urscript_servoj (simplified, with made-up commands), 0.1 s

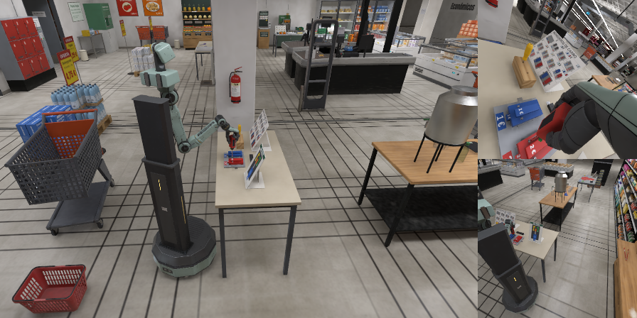R joints 50 3 124 12 -90 -16, 428 -316 1075, 1 0 -100, 87 -50 1, 36, tips 19 27 149, 31 82 150, 8 83 150, -14 52 67. Torso joints 823. Base. Camera -1429 -1126 2133, 79 32 -52, 37 -93 0
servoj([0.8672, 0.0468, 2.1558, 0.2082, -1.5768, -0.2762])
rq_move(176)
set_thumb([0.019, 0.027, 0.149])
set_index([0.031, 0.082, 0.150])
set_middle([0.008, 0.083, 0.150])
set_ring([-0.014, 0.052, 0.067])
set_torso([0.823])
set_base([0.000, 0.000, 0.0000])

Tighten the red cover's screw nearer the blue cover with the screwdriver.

servoj([0.8676, 0.0410, 2.1488, 0.2082, -1.5630, -0.2796])
rq_move(209)
set_thumb([0.022, 0.058, 0.140])
set_index([0.029, 0.065, 0.145])
set_middle([0.008, 0.069, 0.145])
set_base([0.000, 0.000, 0.0001])
